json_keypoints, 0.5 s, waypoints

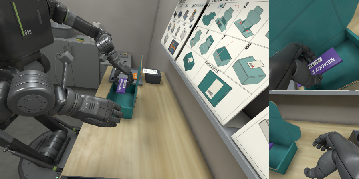R 419 -261 992, 7 61 -79, 99 -10 0, 65, tips 15 7 124, 21 87 125, 4 87 125, -13 87 122, -27 89 109. L 460 20 932, -1 1 -100, -100 8 1, 40, tips 15 -19 124, 21 -74 125, 4 -74 125, -13 -74 122, -27 -71 109. Base. Camera 478 -584 1303, 7 83 -55, 99 0 13
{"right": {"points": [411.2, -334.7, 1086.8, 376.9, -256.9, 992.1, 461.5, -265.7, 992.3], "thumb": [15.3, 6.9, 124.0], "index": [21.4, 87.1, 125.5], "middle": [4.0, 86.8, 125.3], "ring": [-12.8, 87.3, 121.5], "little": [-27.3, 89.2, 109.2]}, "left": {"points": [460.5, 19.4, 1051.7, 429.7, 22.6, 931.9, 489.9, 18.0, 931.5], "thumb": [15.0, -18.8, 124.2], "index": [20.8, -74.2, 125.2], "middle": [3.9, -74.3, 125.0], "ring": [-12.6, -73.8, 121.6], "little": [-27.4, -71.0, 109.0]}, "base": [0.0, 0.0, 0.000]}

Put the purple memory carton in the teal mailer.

{"right": {"points": [411.1, -334.4, 1086.3, 376.6, -256.7, 991.5, 461.4, -265.5, 991.8], "thumb": [15.4, 7.0, 124.1], "index": [21.4, 87.0, 125.5], "middle": [4.1, 86.4, 125.2], "ring": [-12.7, 86.9, 121.4], "little": [-27.3, 89.1, 109.3]}, "left": {"points": [466.0, -15.7, 983.7, 442.8, -13.2, 863.8, 488.2, -16.9, 863.6], "thumb": [13.3, -32.9, 122.1], "index": [20.7, -66.8, 124.1], "middle": [4.0, -70.1, 124.0], "ring": [-12.6, -70.9, 120.9], "little": [-27.4, -71.5, 109.0]}, "base": [-0.2, -0.2, 0.000]}
